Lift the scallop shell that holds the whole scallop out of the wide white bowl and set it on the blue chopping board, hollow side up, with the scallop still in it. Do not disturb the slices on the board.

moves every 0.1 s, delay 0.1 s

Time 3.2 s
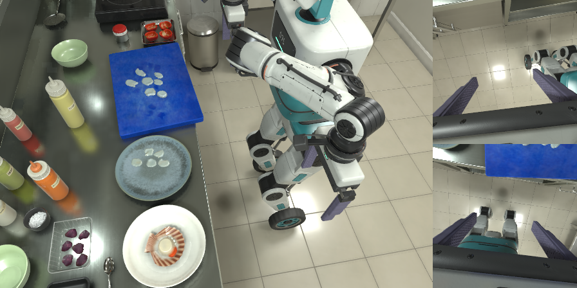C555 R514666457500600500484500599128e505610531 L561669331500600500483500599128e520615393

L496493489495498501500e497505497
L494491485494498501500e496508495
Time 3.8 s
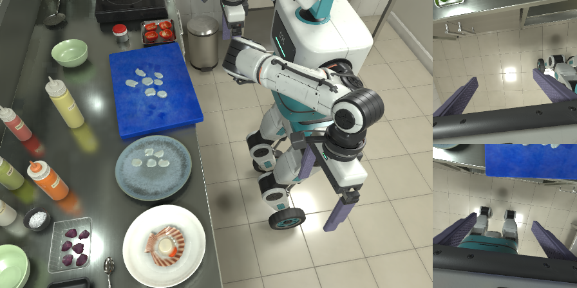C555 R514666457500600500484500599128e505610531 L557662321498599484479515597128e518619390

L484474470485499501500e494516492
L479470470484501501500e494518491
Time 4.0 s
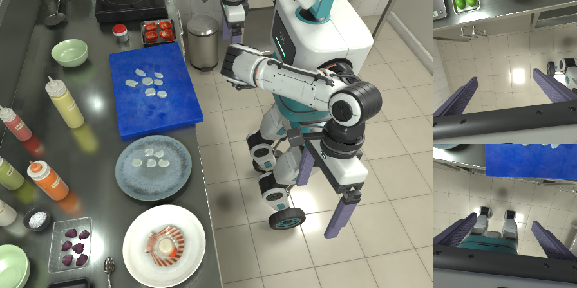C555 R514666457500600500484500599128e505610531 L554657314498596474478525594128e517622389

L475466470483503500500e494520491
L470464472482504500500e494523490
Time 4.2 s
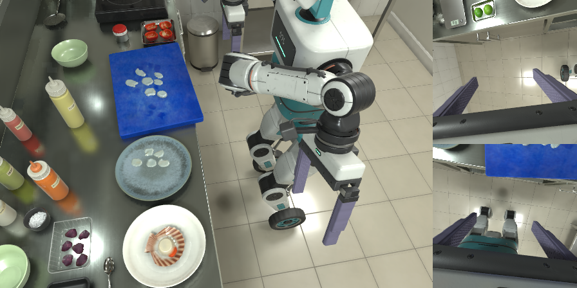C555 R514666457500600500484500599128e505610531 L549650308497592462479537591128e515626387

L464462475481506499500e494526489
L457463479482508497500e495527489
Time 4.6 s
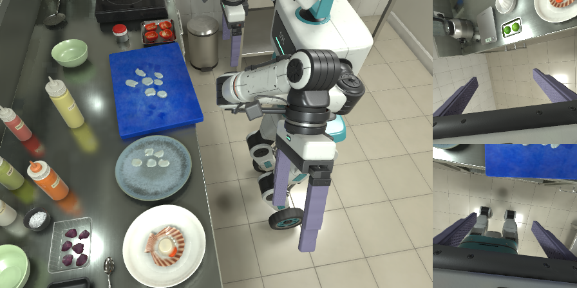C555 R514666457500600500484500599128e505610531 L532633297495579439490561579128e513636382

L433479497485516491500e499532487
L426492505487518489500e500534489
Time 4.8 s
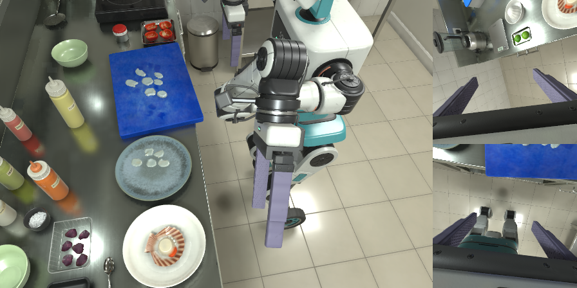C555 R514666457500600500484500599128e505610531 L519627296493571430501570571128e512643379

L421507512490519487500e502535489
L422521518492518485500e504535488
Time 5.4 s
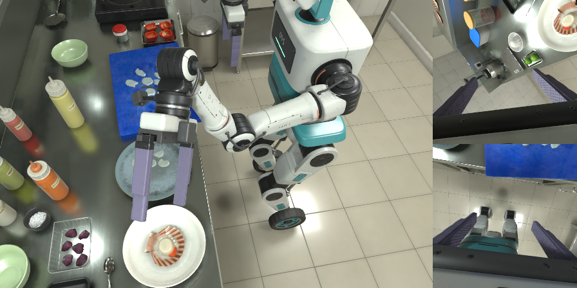C555 R513666457500600500484500599128e505610531 L474637305488559420536577552128e515663370

L483483503494489521500e506494484
L487481500494488523500e505491485
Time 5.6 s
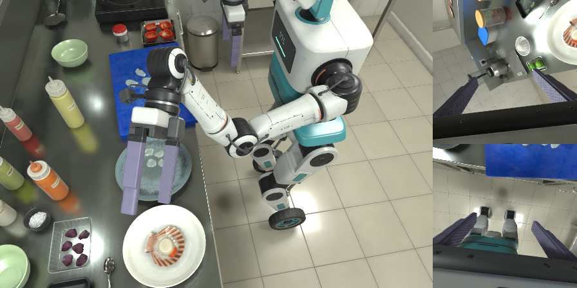C555 R514666457500600500484500599128e505610531 L469634307487553416521584550128e516664367

L489482498494488523500e507492484
L490487497495488523500e507491484
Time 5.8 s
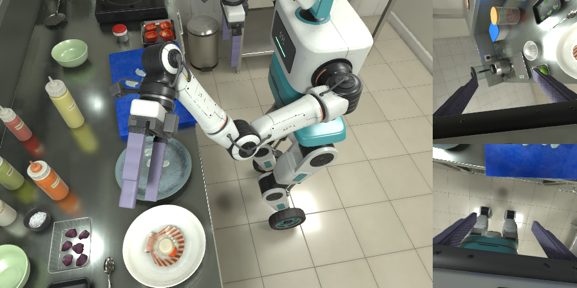C555 R514666457500600500484500599128e505610531 L467631307486548414506588548128e517662364

L491491496495488523500e508492484
L492495494496489523500e509492483
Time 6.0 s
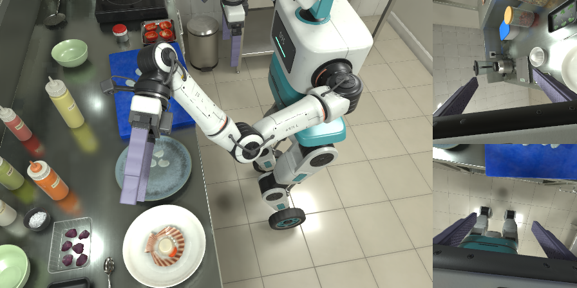C555 R514666457500600500484500599128e505610531 L465628306487541410482589543128e519660360

L494499492496489523500e510492482
L496502489496489523500e509493484
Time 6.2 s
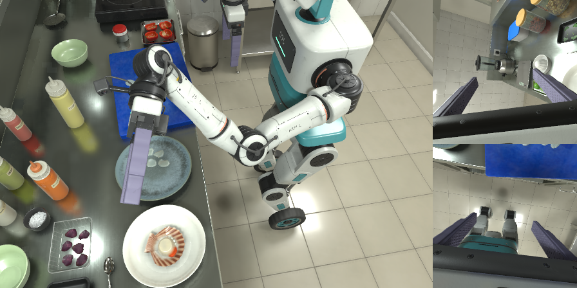C555 R514666457500600500484500599128e505610531 L463627304489536407463585537128e521658357

L498506487497489522500e509495486
L500507485498489522500e511493485
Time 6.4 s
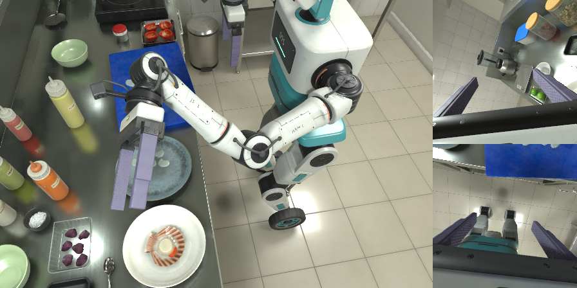C555 R514666457500600500484500599128e505611531 L462628302492531405446579530128e523657353

L502509483499490523500e511492484
L504509481502491525500e513492483
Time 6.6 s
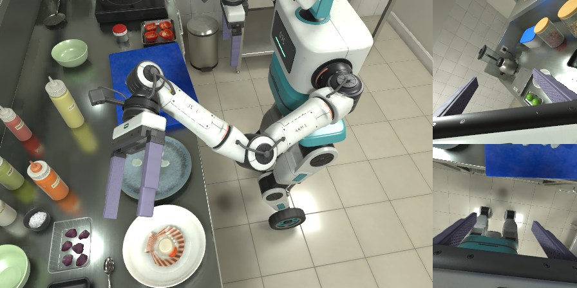C555 R514666457500600500484500599128e505610531 L462630298495528404431569524128e525655350

Re500500500 L504506480508495529500e516489481
L502501485515500532500e520487479
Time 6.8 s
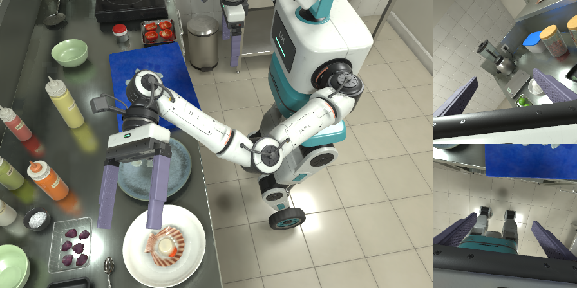C555 R513666457500600500484500599128e505610531 L463632294495530405418553521128e528653347

L499495494520505532500e522486479
L496494503521508527500e520487482
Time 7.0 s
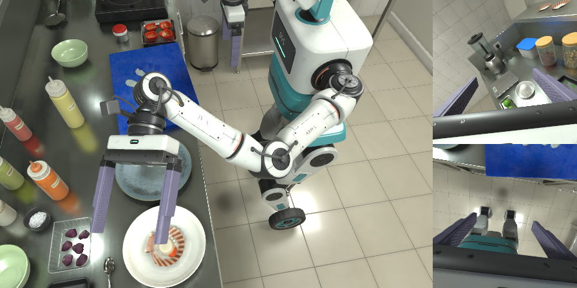C555 R514667457500600500484500599128e505611531 L463632291485539409408528527128e532651342

L492499510519508521500e519491485
L490509513518507514500e516491488
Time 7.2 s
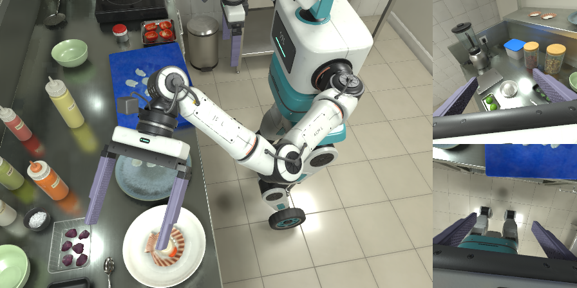C555 R514666457500600500484500599128e505610531 L462630292471548417407505536128e536648338

L489520515517506508500e514492490
L491529515516504504500e512496492
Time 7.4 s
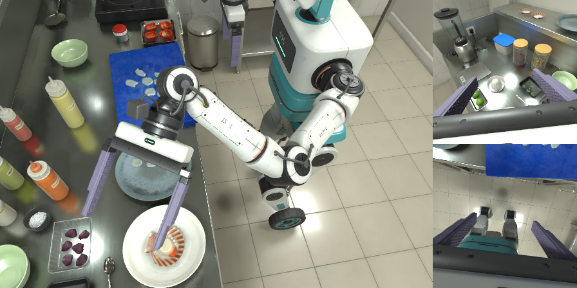C555 R514666457500600500484500599128e505610531 L460633295462555426409492540128e540646335

L493535514515503501500e510499493
L496539513515501498500e510498494
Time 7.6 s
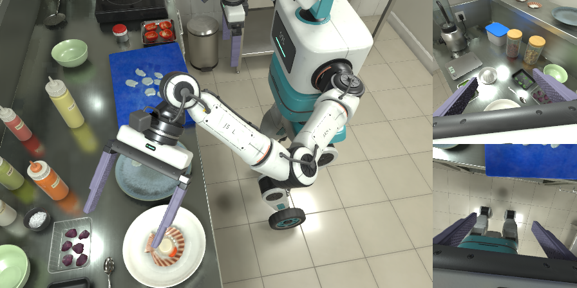C555 R514667457500600500484500599128e505610531 L458640299459563434410485541128e543645333

L499538513515500498500e510497494
L502535512515499498500e508498495
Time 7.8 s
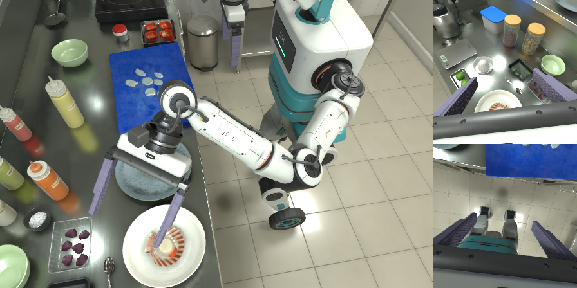C555 R514666457500600500484500599128e505610531 L458647301460569439410483540128e545644332

L504533512514498497500e507498496
L505531511513498497500e507498496
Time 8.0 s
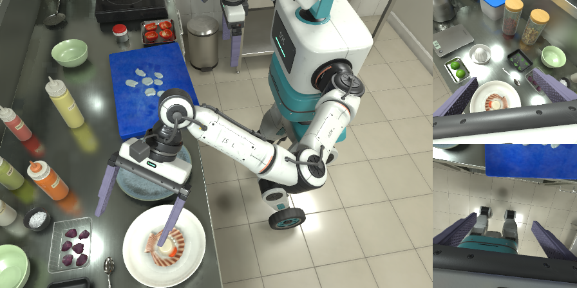C555 R514666457500600500484500599128e505610531 L458654303461575447409479537128e547644331

L506527510512497498500e507499496
L507523509511497498500e508499496
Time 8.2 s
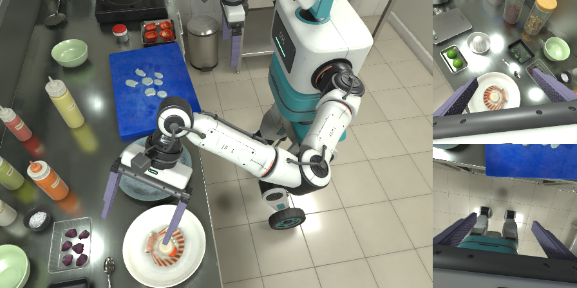C555 R514666457500600500484500599128e505610531 L459661306464581454408478533128e548644330

L506520508510497498500e507499497
L506518507509497498500e504500498
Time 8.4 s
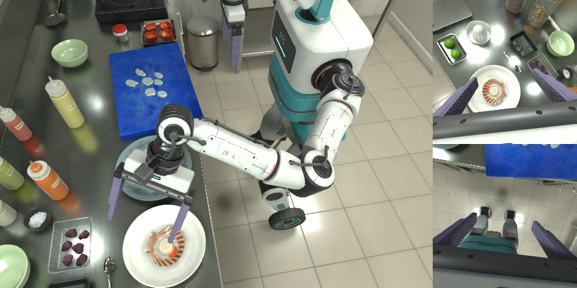C555 R514666457500600500484500599128e505610531 L461668308467586461407476528128e550643329

L505515506508497499500e503500498
L504511505506498499500e504499498
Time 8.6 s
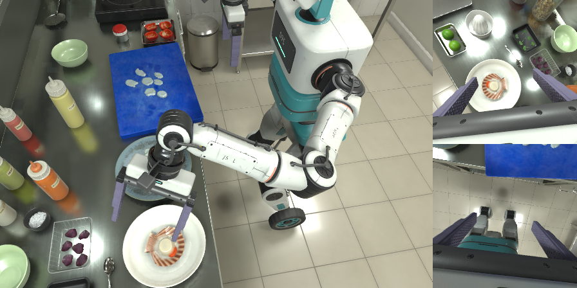C555 R514666457500600500484500599128e505610531 L462672310469589466406476524128e551643328

L504508504504499499500
L502505503503499499500
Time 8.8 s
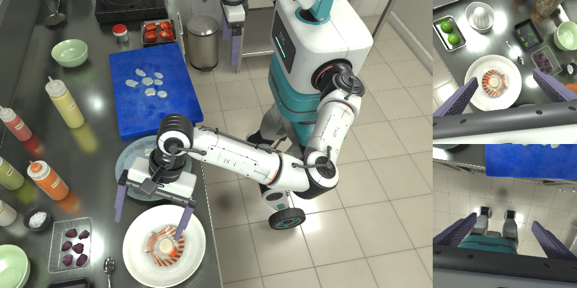C555 R514666457500600500484500599128e505610531 L463674311470590469406476522128e552643328

hold
hold
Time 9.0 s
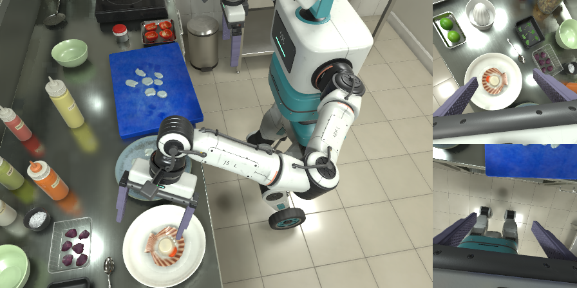C555 R514666457500600500484500599128e505610531 L463675311470591471405476521128e552644328

hold
L502515501503500497492
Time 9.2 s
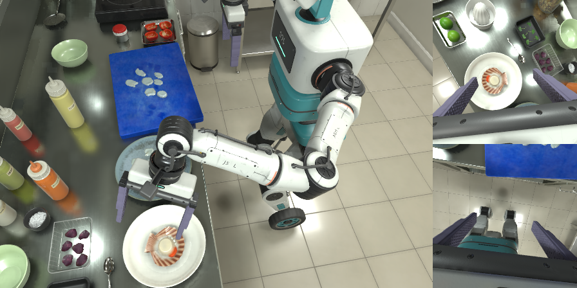C555 R514666457500600500484500599128e505610531 L463675311471591471405476521128e552644328

L503532501507500493500
L504541501510500490500
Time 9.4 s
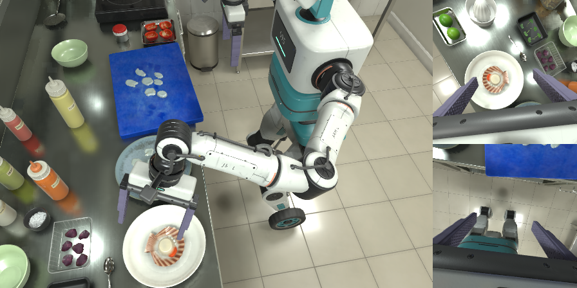C555 R514666457500600500484500599128e505610531 L464679312474593474404478520128e551644328

L504541503511501488500
L504541503512501488500
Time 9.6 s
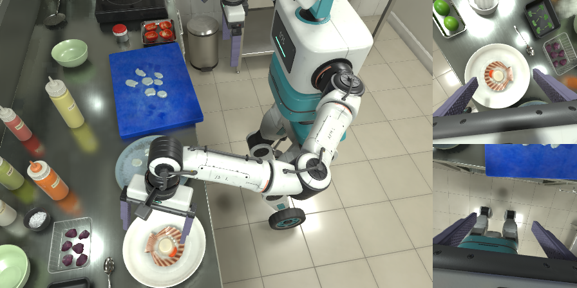C555 R514666457500600500484500599128e505610531 L465688312482597482403485518123e549647329

L504542503511500489500
L504544502509500490500e481509514
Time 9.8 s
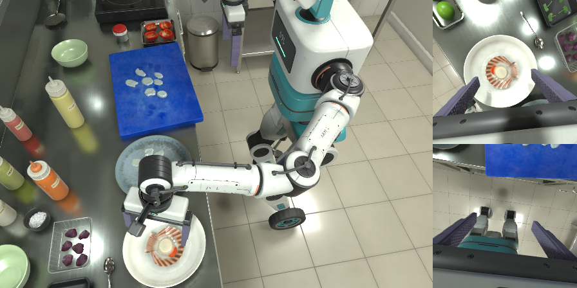C555 R514666457500600500484500599128e505610531 L466697312491599491402492518120e544649332

L503543501507500492500
L501534500504500496500
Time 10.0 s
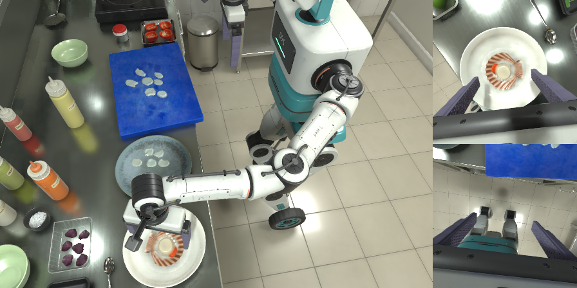C555 R514667457500600500484500599128e505611531 L466708313498600498402498518120e540651335

L501527501
L501519500
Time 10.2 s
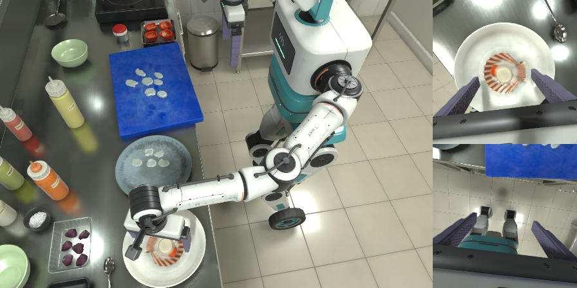C555 R513666457500600500484500599128e505611531 L466715313500600500402500518120e537654337

L500513499
L499507499
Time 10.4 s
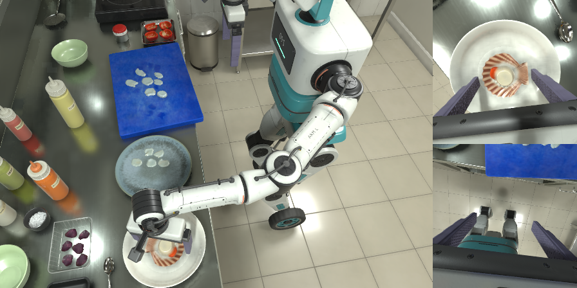C555 R514666457500600500484500599128e505611531 L467718313500600500402500518120e538656336

L500502500
hold
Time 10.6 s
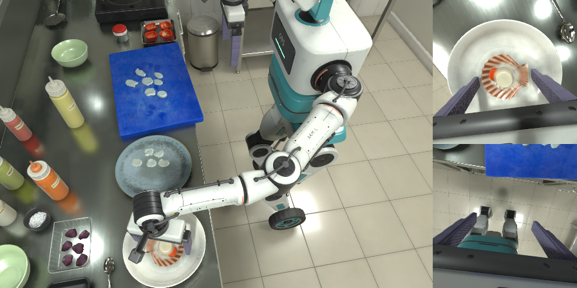C555 R514666457500600500484500599128e505611531 L467719313500600500402500518120e538657336

hold
L500500500500500500495
hold
L500500500500500500495
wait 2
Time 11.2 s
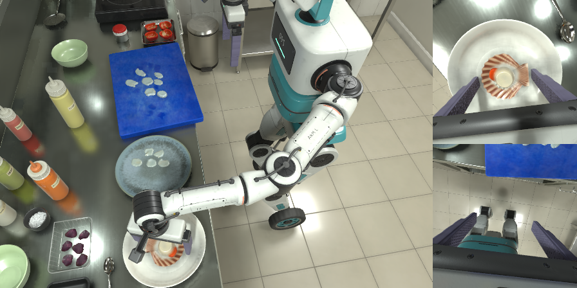C555 R514666457500600500484500599128e505611531 L467719313500600500402500518120e538657336

hold
hold
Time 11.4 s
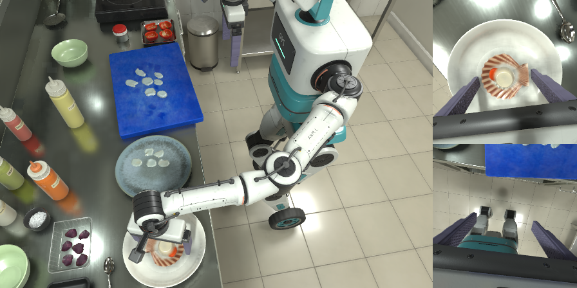C555 R514666457500600500484500599128e505611531 L467719313500600500402500518115e538657336

L500500500500500500495
hold
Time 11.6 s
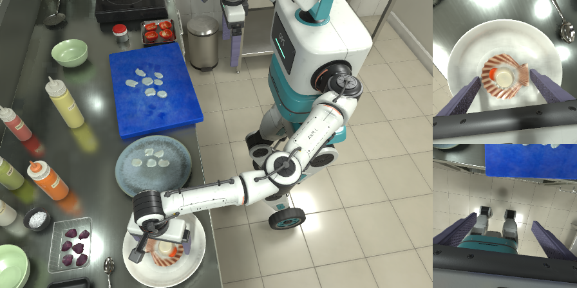C555 R514666457500600500484500599128e505611531 L467719313500600500402500518110e538657336

L500500500500500500495
hold
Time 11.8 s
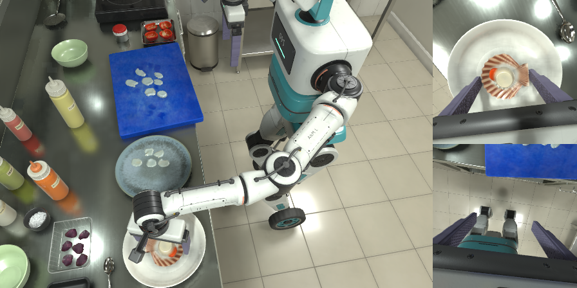C555 R514666457500600500484500599128e505611531 L467719313500600500402500518106e538657336

L500500500500500500495
hold
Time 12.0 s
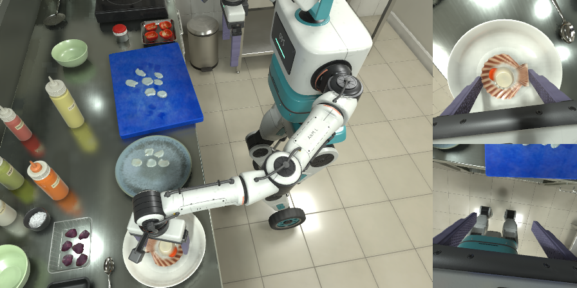C555 R514666457500600500484500599128e505611531 L467719313500600500402500518106e538657336

L500500500500500500495
L500499500
L500492500500500500504
L500482500
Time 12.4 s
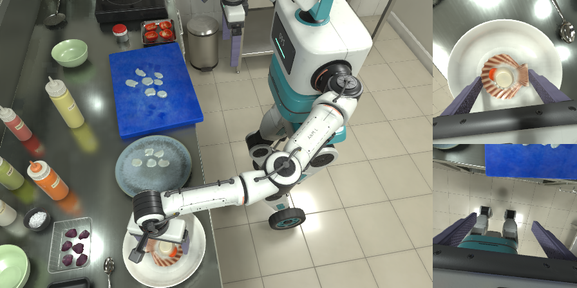C555 R514666457500600500484500599128e505611531 L467719313500600500402500518106e538657336

L500473503
L499467506
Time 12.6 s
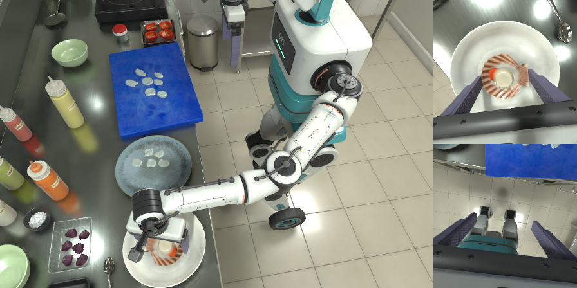C555 R513666457500600500484500599128e505611531 L467716313500600500402500518105e538655336

L499469511
L500474513
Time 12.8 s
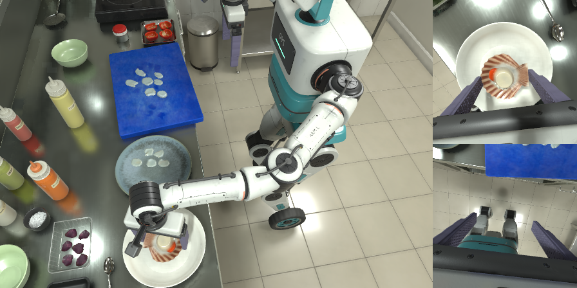C555 R514666457500600500484500599128e505611531 L466709314500600500402500518105e538652337

L500485509
hold
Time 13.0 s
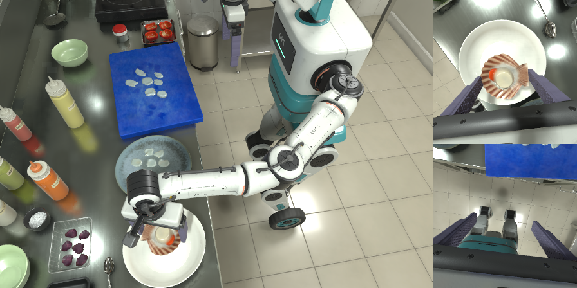C555 R514666457500600500484500599128e505611531 L466703317500600500402500518105e538650337

hold
hold
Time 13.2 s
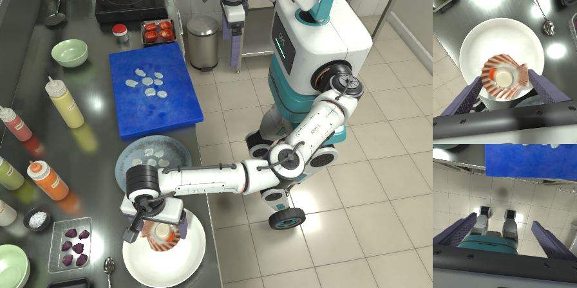C555 R514666457500600500484500599128e505611531 L466702318500600500402500518105e537650337

L500500517
L500500535500499500500
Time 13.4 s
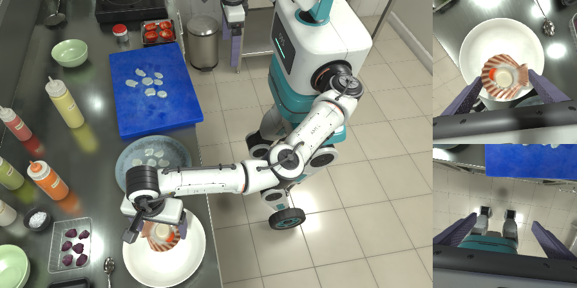C555 R514666457500600500484500599128e505611531 L466702318500600500402500518105e537650337

L500500546500498500500e508504495
L501500551501497500500e502503498
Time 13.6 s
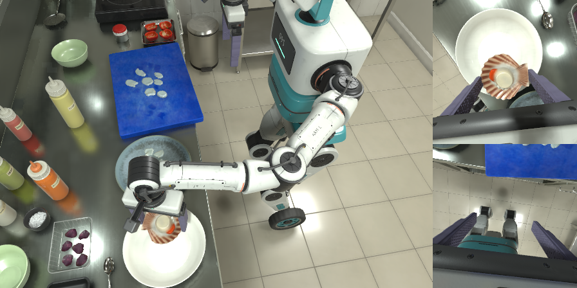C555 R514666457500600500484500599128e505611531 L466702325500600499402500517105e539651335

L501500552501496500500e498502501
L500500553501496500500e495502504
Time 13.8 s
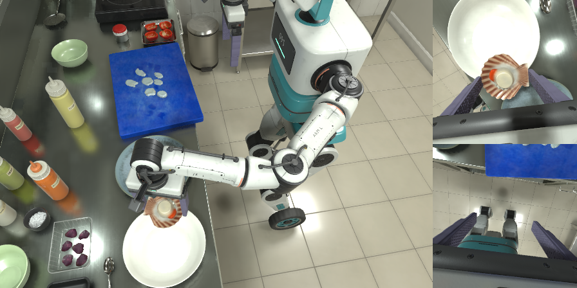C555 R514666457500600500484500599128e505611531 L466702336499600499401500515105e540652335

L499500554501496500500e489502508
L500500553501496499500e487503511
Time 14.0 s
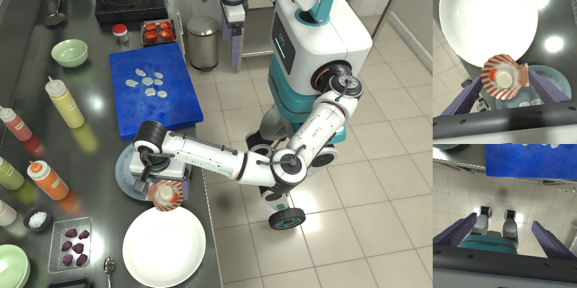C555 R514666457500600500484500599128e505611531 L466702348499600499401499512105e539652336

L500501553500496499500e487501512
L500501552500496500500
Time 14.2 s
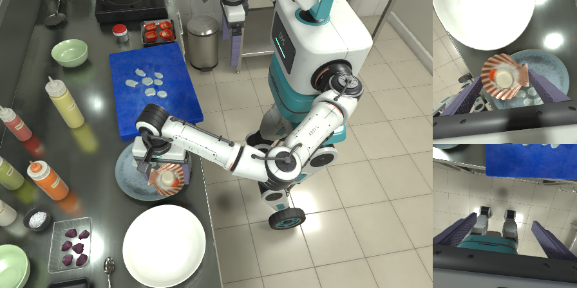C555 R514666457500600500484500599128e505611531 L466702360500600500400500509105e536653338

L499500553501496500500
L500500553501496500500
